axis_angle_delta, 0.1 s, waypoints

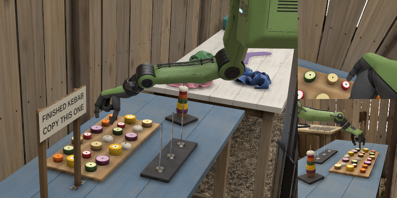R 496 -352 121, 27 12 -96, 77 -63 14, 31, tips 15 15 124, 15 78 125, 6 44 75, -10 41 66. Base. Camera 485 1280 802, -8 -93 -35, -100 8 3

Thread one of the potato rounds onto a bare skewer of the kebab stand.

position: 2.7 3.3 -3.8; rotation: 0.29 0.96 0.01 7.5; gripper: 3.1; thumb: 0.0 0.0 0.0; index: 0.0 0.0 -0.1; middle: 0.0 0.0 0.0; ring: 0.0 0.0 0.1
base: 0.0 0.0 0.0
